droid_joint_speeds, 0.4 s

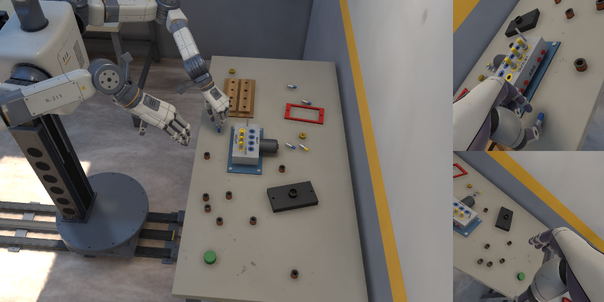R joints -8 122 26 116 102 -61 42, 487 -319 372, 0 0 -100, 100 0 0, 96, tips 15 -12 123, 21 106 124, 4 106 125, -13 107 122, -28 104 102. L joints 75 32 -91 97 53 -53 41, 583 40 50, -1 0 -100, -83 56 1, 12, tips 15 -28 124, 15 -66 125, 6 -43 74, -10 -41 66, -21 -39 60. Torso joints 720. Base. Camera 704 -996 1144, -5 63 -77, 100 8 0

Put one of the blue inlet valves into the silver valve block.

[0.00, 0.00, 0.00, 0.00, 0.00, 0.00, 0.00, 0.00, 0.000, 0.000, 0.000, 0.000, 0.000, 0.000, 0.000, 0.000, 0.000, 0.000, 0.000, 0.000, 0.000, 0.000, 0.000, 0.03, -0.35, -0.08, -0.03, -0.44, -0.87, 0.72, 0.88, 0.000, 0.000, 0.000, 0.000, 0.000, 0.000, 0.000, 0.000, 0.000, 0.000, 0.000, 0.000, 0.000, 0.000, 0.000, 0.000, 0.000, 0.000, 0.000]
